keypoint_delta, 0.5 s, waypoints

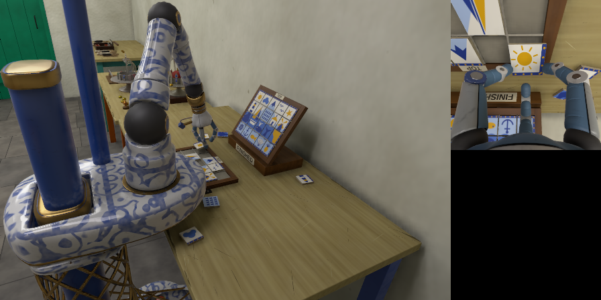R -58 571 1161, 21 97 9, 6 -11 99, 45, tips 0 -33 147, 32 21 147, -18 10 143. Base. Camera 626, 2 47 88, 100 -4 0

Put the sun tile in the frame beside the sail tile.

R507514496489501515487504486t500502499i498497499m500500500
